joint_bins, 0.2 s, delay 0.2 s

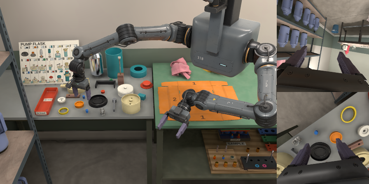R joints 106 20 132 60 52 39 -12, 518 -609 853, -5 -3 -100, 26 -96 1, 78. L joints 70 28 -96 117 -12 -90 108, 537 20 924, 92 0 -39, 0 100 0, 94. Torso joints 335. Base. Camera 1435 575 1876, -64 -52 -57, -62 79 -3

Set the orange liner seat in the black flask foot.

108 149 142 93 133 134 144 212 128 128 129 128 128 128 127 255 127 128 128 128
